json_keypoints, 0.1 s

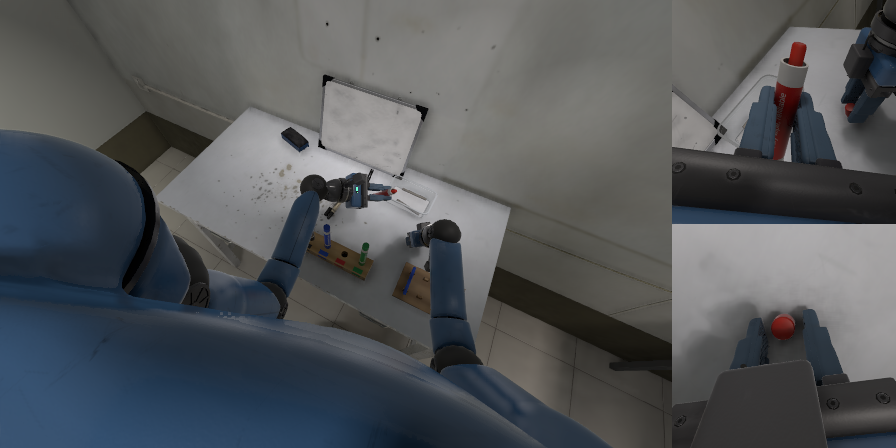R 564 -58 773, 31 19 -93, 52 -85 0, 34. L 585 80 940, 52 -79 -32, -82 -36 -44, 19. Base. Camera 91 26 1603, 45 19 -87, 40 -92 0
{"right": {"points": [526.4, -81.8, 884.8, 549.5, -35.4, 773.3, 577.9, -81.4, 773.2]}, "left": {"points": [522.6, 174.8, 978.7, 569.1, 73.0, 931.2, 600.9, 86.9, 948.3]}, "base": [0.0, 0.0, 0.000]}

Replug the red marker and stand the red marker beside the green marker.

{"right": {"points": [526.5, -81.7, 884.1, 558.9, -49.8, 772.6, 569.4, -66.9, 772.5]}, "left": {"points": [522.4, 174.7, 978.8, 576.6, 76.3, 935.4, 593.0, 83.5, 944.3]}}
